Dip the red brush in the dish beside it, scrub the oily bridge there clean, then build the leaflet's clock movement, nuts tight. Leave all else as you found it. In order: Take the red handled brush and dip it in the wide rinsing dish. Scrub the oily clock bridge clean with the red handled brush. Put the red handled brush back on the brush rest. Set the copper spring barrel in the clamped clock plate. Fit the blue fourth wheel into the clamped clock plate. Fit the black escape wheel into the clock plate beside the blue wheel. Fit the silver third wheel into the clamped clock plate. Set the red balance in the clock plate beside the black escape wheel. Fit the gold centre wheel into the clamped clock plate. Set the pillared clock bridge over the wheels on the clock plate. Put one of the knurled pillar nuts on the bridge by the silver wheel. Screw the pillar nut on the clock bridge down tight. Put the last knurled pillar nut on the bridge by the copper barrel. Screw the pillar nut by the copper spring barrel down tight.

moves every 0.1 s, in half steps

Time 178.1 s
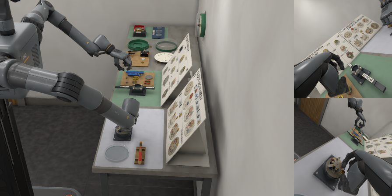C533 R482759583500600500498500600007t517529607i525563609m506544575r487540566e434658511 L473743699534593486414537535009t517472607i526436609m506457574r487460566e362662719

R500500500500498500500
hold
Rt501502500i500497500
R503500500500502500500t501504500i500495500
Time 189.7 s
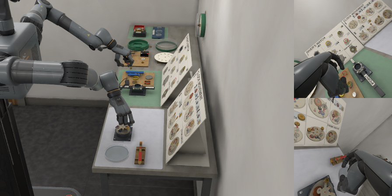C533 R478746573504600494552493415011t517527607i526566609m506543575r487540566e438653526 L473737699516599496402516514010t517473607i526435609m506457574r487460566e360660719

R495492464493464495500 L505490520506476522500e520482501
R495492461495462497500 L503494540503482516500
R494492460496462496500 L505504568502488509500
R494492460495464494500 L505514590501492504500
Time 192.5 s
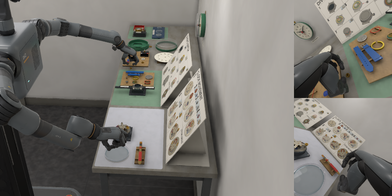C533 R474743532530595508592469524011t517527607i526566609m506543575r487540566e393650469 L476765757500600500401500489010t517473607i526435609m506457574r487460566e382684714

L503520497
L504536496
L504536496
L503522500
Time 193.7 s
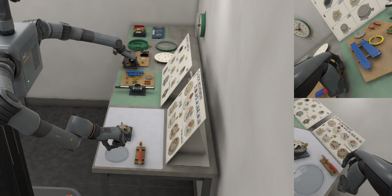C533 R474743532530595508592469524011t517527607i526566609m506543575r487540566e393650469 L477773757500600500401500489010t517473607i526435609m506457574r487460566e385689711

hold
L500500503
hold
L500500500499500499500
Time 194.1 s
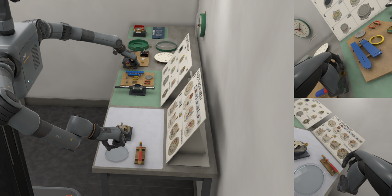C533 R474743532530595508592469524011t517527607i526566609m506543575r487540566e393650469 L477773757500600500401500489011t517473607i526434609m506457574r487460566e385689711

hold
hold
L500502500
L500504500
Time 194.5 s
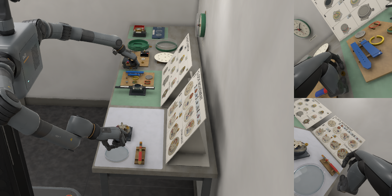C533 R474743532530595508592469524011t517527607i526566609m506543575r487540566e393650469 L477773757500600499401500489011t517473607i526434609m506457574r487460566e385689711

hold
hold
hold
Li500500501
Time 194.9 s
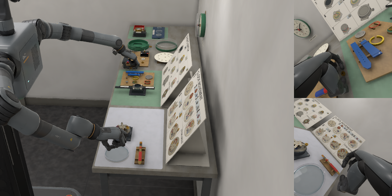C533 R473743532530595508592469524011t517527607i526566609m506543575r487540566e393650469 L477773757500600499401500489011t517473607i526434609m506457574r487460566e386689711

hold
Lt501501501i500501501
hold
hold
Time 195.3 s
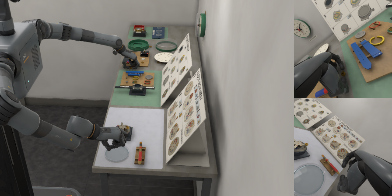C533 R474743532530595508592469524011t517527607i526566609m506543575r487540566e393650469 L477773757500600499401500489011t518473608i526435609m506457574r487460566e386689711

Lt500495500i500505500
L499502501
Li500505500
Li500505500
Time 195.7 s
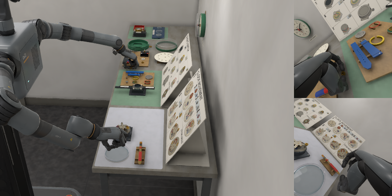C533 R474743532530595508592469524011t517527607i526566609m506543575r487540566e393650469 L477773757500600499401500489004t518469608i525440609m506457574r487460566e386689711

Lt500499500i500505500
Lt500499500i500505500
Lt500501499i500501499
Lt500498499i500502498m500500498r500500498
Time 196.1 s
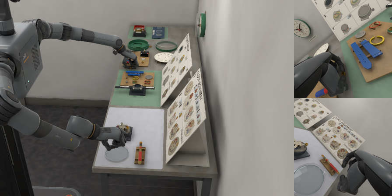C533 R474743532530595508592469524011t517527607i526566609m506543575r487540566e393650469 L477773757500600499401500489003t517469607i525443609m506457574r487460566e386689711

Lm500500497r500500497
Lt501496499i500504499m500500497
L500498500m500500497r500500497
L500494500t500497499m500500497r500500497
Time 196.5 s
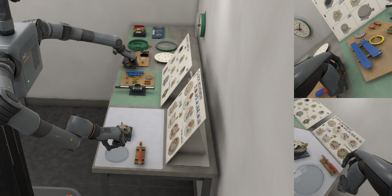C533 R474743532530595508592469524011t517527607i526566609m506543575r487540566e393650469 L477773757500600499401500489001t518468607i525444609m506456571r487460563e386689711

L501488499t500496499m500500497
L502474493501502499500i499504498m500500497r500500497
L498460483501504499500m500500497
L494452454502508496500
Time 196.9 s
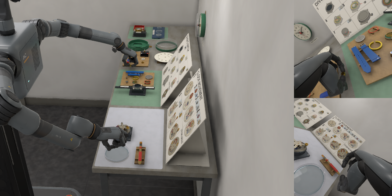C533 R474743532530595508592469524011t517527607i526566609m506543575r487540566e393650469 L477766754501600501400501491001t517468607i525444609m506456567r487460559e382685713

L494450425502514493500t501496499m500499498r500499499
L492456405503516489500
L492464395505514485500
L492476386504516483500
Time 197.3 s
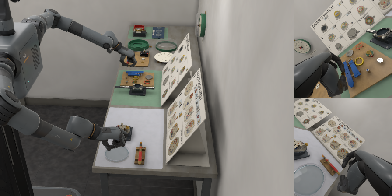C533 R474743532530595508592469524011t517527607i526566609m506543575r487540566e393650469 L476757733510599504401510503001t517468607i525444609m506455565r487459558e370673718

L494482382504516480500
L492484383505516479500
L493484388508514479500
L495484389507514481500
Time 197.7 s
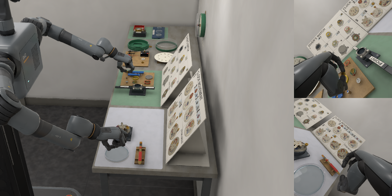C533 R473743532530595508592469524011t517527607i526566609m506543575r487540566e393650469 L475753708525596507404524515001t517468607i525444609m506455565r487459558e357684715

L495486389507514483500
L495490389506514486500
L495492389508512491500
L496492391506512495500
